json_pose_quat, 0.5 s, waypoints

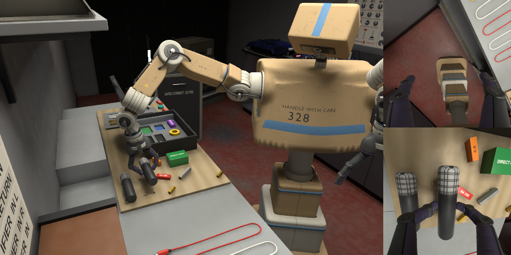R 220 -615 79, -12 18 -98, -50 84 22, 31, tips 0 -24 145, 0 24 146. L 406 59 228, 0 0 -100, 0 -100 0, 126, tips 0 75 146, 0 -74 147. Base. Camera 1051 -323 686, -89 -13 -45, -14 99 -1
{"right": {"position": [0.220, -0.615, 0.079], "rotation": [0.032, 0.263, -0.959, -0.104], "gripper": 0.031, "thumb": [0.000, -0.024, 0.145], "index": [0.000, 0.024, 0.146]}, "left": {"position": [0.406, 0.059, 0.228], "rotation": [0.001, -1.000, 0.001, 0.001], "gripper": 0.126, "thumb": [0.000, 0.075, 0.146], "index": [0.000, -0.074, 0.147]}, "base": [0.000, 0.000, 0.000]}

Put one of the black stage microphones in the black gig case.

{"right": {"position": [0.068, -0.599, 0.132], "rotation": [0.009, 0.271, -0.956, -0.108], "gripper": 0.017, "thumb": [0.000, -0.004, 0.137], "index": [0.000, -0.005, 0.134]}, "left": {"position": [0.405, 0.059, 0.228], "rotation": [0.001, -1.000, 0.000, 0.000]}}
